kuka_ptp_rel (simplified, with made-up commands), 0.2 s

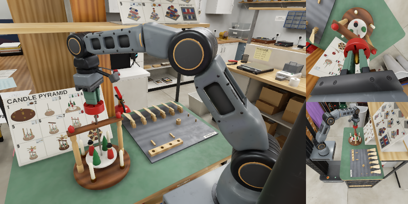R joints -36 31 68 0 82 -15, 485 313 334, -1 -1 -100, -78 63 0, 14. Torso joints 586. Base. Camera -103 389 622, 78 -42 -47, -47 -88 2

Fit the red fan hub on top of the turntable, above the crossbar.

PTP_REL {A1 -0.03, A2 0.11, A3 0.81, A4 0.00, A5 -0.93, A6 0.03}
GRIP(8.4)
